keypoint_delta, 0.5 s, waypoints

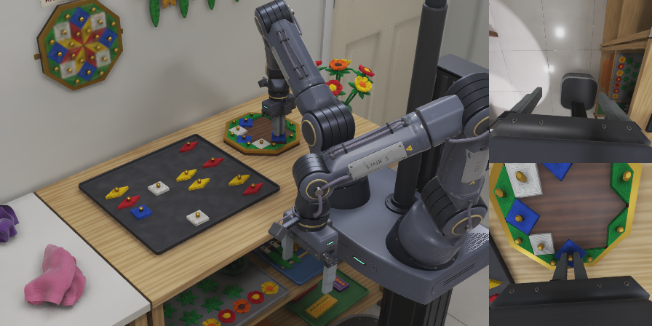R 118 1135 1913, 3 100 -5, 76 0 65, 11. L 127 909 993, 0 100 0, -59 0 81, 110. Base. Camera 1189, 0 55 83, 100 0 0

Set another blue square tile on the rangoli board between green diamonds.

R501516497503500503496500497 L500500500500500500500500500 B500500500
